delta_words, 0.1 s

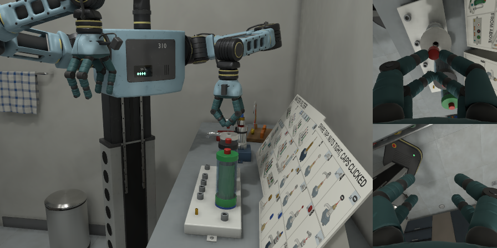R -226 114 790, 0 100 0, -46 0 -89, 56, tips 19 -36 131, 19 36 131, -19 36 131, -19 -36 131. L 128 241 987, 1 100 0, 92 0 -40, 12, tips 19 13 131, 19 -16 131, -19 -6 128, -19 7 128. Base. Camera 464, 0 24 97, 100 0 0

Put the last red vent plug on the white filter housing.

R right 0 tipaway 0 open 1t500500500i500501500m500500500r500499500 L right 3 down 7 close 12t500491496i500516493m500507497r500493497 B500500500
